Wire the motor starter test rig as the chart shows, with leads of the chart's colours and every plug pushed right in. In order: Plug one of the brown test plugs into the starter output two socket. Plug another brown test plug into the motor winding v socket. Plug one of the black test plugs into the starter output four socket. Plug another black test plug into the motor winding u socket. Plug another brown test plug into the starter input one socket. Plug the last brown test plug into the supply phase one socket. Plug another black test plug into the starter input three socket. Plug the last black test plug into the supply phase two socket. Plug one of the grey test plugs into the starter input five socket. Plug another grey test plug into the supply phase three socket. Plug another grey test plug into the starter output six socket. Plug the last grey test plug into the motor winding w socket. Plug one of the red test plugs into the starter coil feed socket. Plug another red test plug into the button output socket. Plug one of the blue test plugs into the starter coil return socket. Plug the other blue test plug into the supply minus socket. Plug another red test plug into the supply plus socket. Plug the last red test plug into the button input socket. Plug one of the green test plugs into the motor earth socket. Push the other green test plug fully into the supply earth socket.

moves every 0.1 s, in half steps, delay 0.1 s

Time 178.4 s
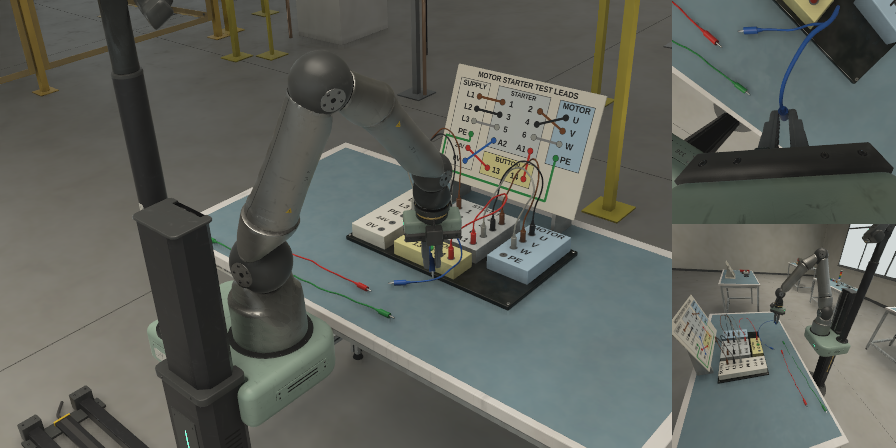C530 R533728599501599516600499500012e487606544

R450506591523520499500
R457506595523520497500
R465506597523520497500
R479502598521520496500
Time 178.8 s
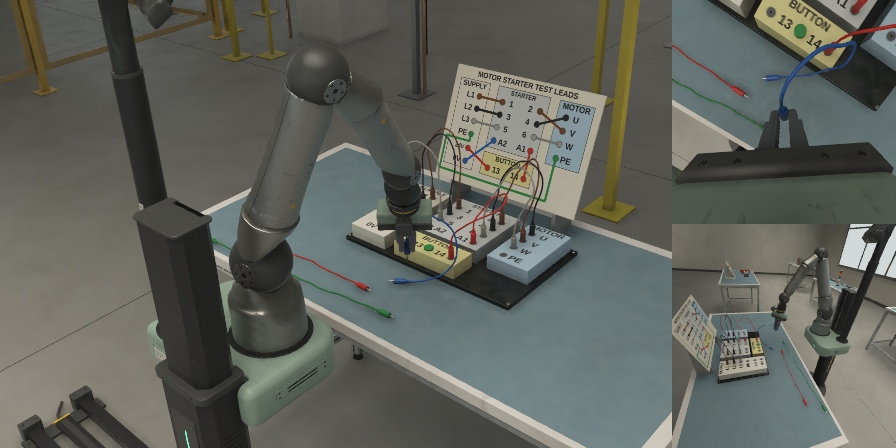C530 R523729619506595532599499485012e487605550

R491502598521520496500
R506500595519520496500
R519496592520520494500
R532496589518520492500
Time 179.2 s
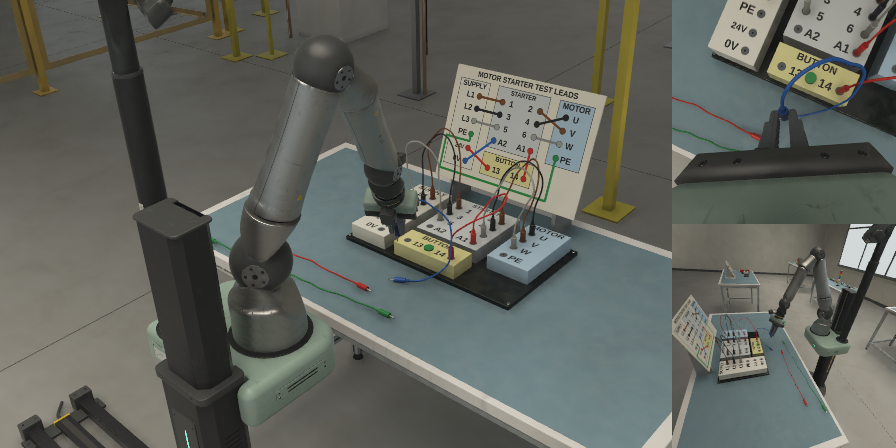C530 R521729640514588545595500470012e489606563

R545498587518520492500
R553504585518522492500
R558510582518524492500
R555520575517522489500
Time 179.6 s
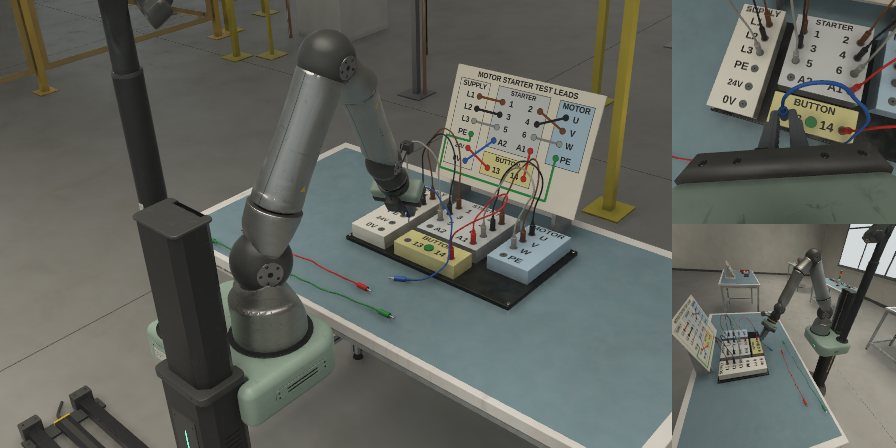C530 R529729659526581553590500455012e490609580

R551530566515522489500
R540540552512518492500
R527544535508512493500
R517538516503508497500
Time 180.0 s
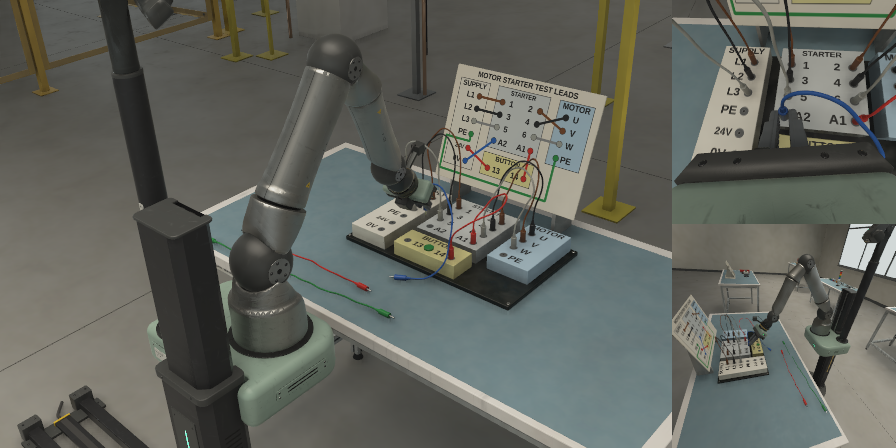C530 R540735674540572556582500442012e493617597

R505528507
R500516500
hold
R500500500
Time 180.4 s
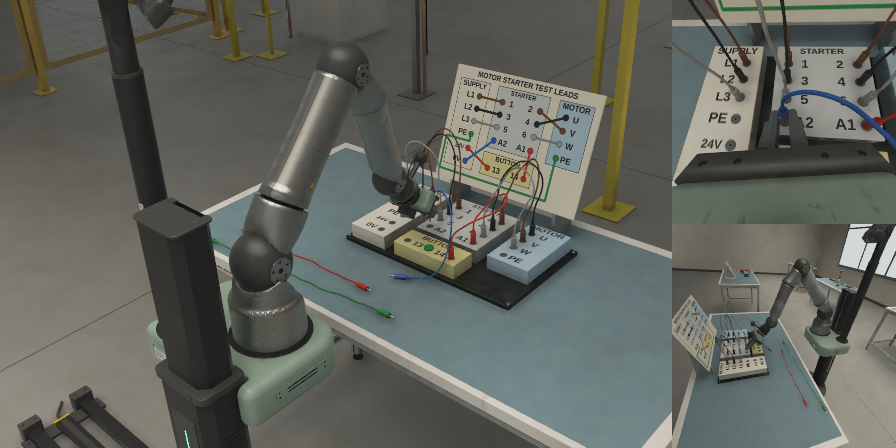C530 R542741676543571556580500439012e496622603

hold
hold
hold
hold
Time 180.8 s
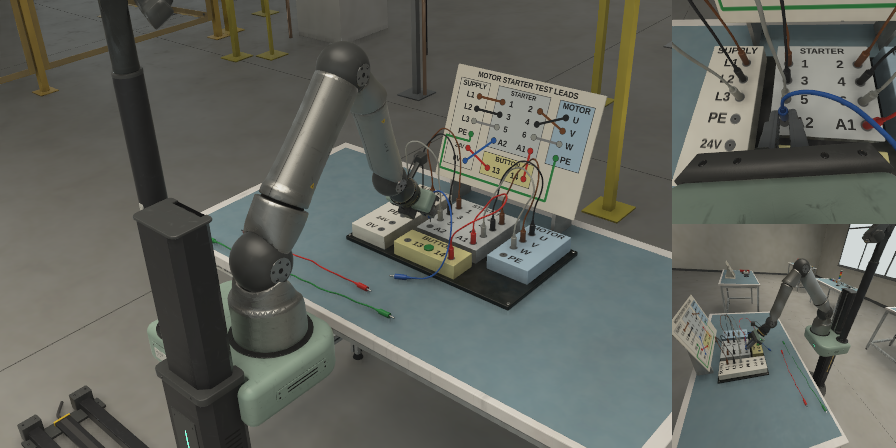C530 R542741676543571556580500439012e496622603

hold
hold
R498506500502500498500
R498510500
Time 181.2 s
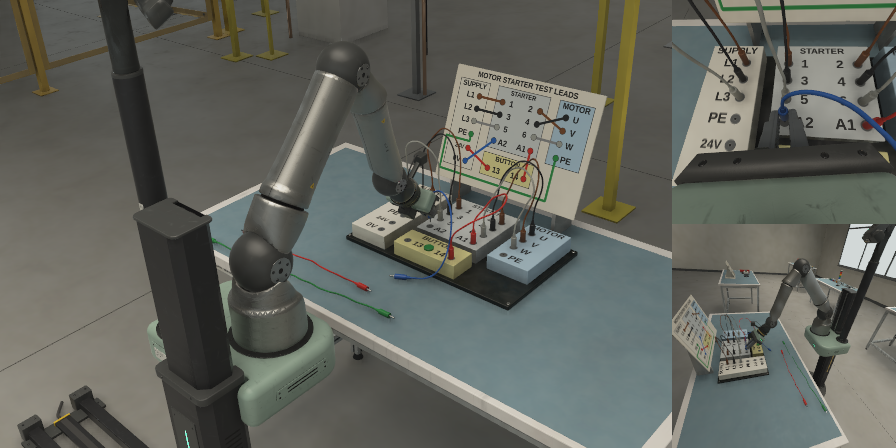C530 R542741676543571556580500439012e496622603

R500512500
R500512500
R500512500
R500512500
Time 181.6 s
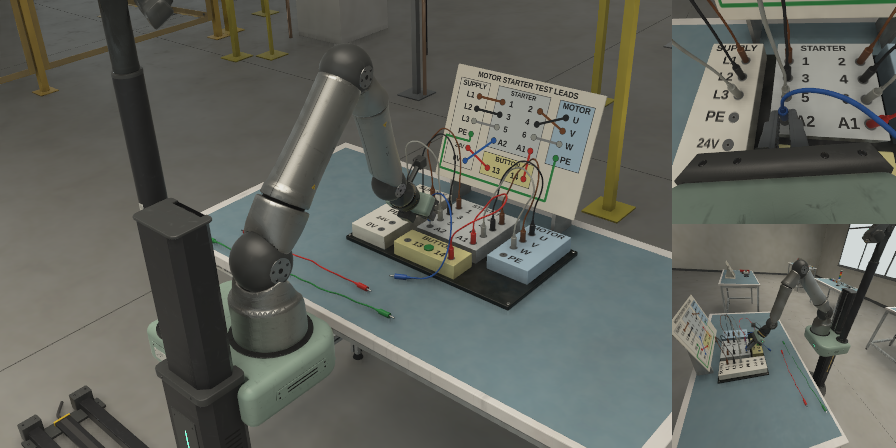C530 R542744676543570557580500439012e497623604

R500514500
R500518500
R500522500
R500522500
